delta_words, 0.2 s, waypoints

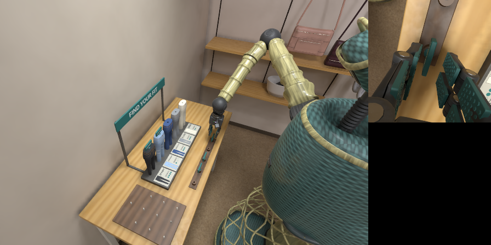R 231 881 888, 0 100 0, -92 0 39, 32. Camera 963, 2 67 74, 100 -4 0

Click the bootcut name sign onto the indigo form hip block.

R right 1 down 21 tipaway 0
